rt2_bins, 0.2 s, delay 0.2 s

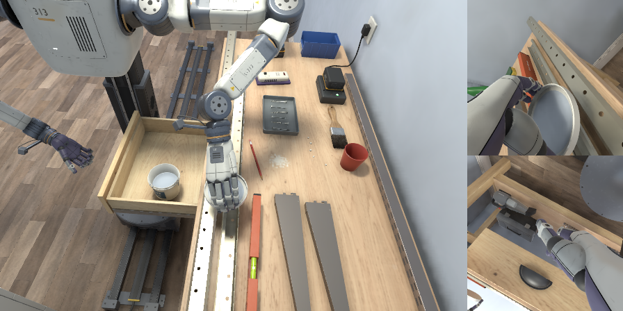R 184 -124 764, 32 89 32, 10 30 -95, 0, tips 64 95 80, 23 80 105, 5 84 111, -13 78 106, -32 69 91. L 430 438 976, 6 30 -95, -100 7 -4, 96, tips 15 15 121, 21 -111 121, 4 -111 123, -12 -104 122, -28 -103 103. Base. Camera 822 453 1602, -63 0 -78, -5 100 4

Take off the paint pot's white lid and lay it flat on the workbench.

0 128 128 128 128 128 128 255 128 128 128 128 128 128 128 128 128 128 128 128 128 128 128 133 164 126 128 128 142 1 128 127 128 129 127 128 128 128 128 128 128 128 128 128 128 128 128 128
